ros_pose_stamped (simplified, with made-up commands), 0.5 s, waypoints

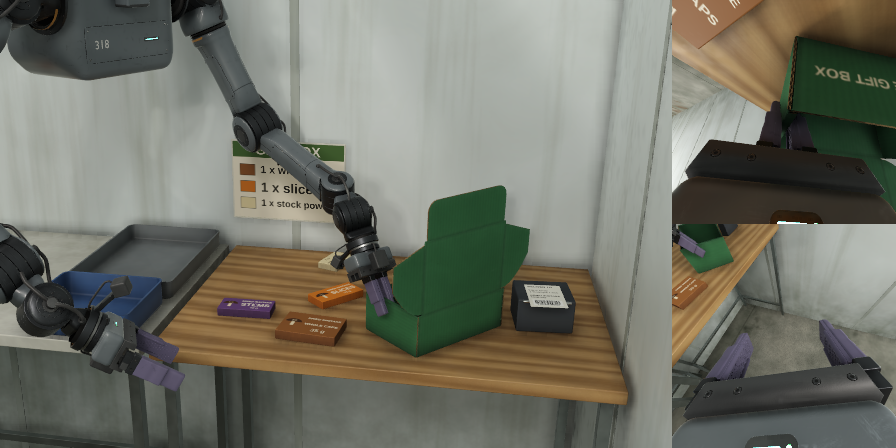R 512 -368 154, 59 59 -54, 74 -67 8, 94. L 606 162 70, 53 -21 -82, 37 93 0, 13. Base. Camera 1314 -1170 766, -50 80 -32, 85 53 1
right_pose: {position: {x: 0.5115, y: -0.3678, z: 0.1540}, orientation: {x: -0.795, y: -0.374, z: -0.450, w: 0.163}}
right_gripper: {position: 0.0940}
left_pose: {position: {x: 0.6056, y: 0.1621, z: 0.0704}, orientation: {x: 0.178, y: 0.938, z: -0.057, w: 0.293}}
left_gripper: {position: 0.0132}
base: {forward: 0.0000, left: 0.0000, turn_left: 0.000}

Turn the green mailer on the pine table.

right_pose: {position: {x: 0.5115, y: -0.3677, z: 0.1540}, orientation: {x: -0.795, y: -0.374, z: -0.450, w: 0.163}}
left_pose: {position: {x: 0.6158, y: 0.1402, z: 0.0694}, orientation: {x: -0.037, y: 0.954, z: 0.010, w: 0.298}}
left_gripper: {position: 0.0083}
